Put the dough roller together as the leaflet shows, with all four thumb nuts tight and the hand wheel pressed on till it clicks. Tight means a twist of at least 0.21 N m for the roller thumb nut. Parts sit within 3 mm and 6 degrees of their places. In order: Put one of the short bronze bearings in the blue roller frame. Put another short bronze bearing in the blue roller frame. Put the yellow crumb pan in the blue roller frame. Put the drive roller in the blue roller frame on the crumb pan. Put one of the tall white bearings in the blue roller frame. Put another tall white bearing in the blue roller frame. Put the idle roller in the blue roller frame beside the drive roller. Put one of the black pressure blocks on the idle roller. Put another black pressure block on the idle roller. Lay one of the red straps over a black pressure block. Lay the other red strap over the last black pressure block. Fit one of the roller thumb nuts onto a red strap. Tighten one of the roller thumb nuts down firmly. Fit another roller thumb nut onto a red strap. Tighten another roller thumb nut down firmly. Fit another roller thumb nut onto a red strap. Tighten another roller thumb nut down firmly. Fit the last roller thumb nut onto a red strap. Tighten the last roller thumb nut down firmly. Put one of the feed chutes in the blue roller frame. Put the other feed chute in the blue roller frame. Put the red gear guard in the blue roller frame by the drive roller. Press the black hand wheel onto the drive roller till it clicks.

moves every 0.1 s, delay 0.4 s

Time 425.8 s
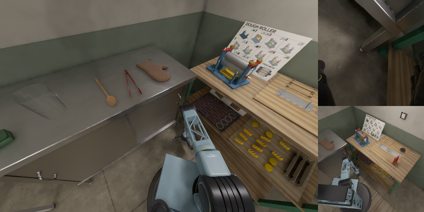C552 R570809394477554581558441556152t500387663i530609669m500609669r470609668e556663362 E517552

R523500520501505500500
R528500524501506500500e510499500
R529500525500507499500
R525500521500506499500
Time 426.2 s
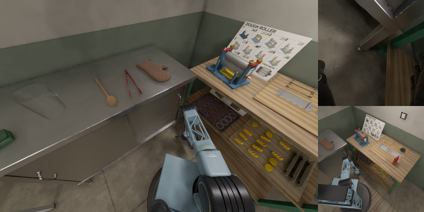C552 R573809397479554582559441555152t500387663i530609669m500609669r470609668e557663362 E517552

R518499515500504500500
R511500509500503500500
R505500505
hold
